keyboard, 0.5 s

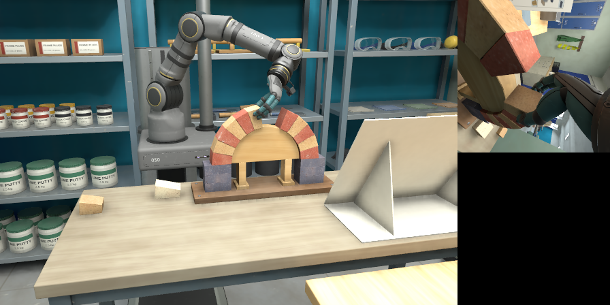R 74 188 968, -72 68 -12, 18 1 -98, 50, tips 14 7 105, 18 69 105, 4 69 106. Base. Camera 423, 0 30 95, 100 1 0

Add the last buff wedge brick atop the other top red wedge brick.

> a35 r25 s39 i1 l5 z21 thumb -1 -10 0 index -1 11 0 middle 0 10 0
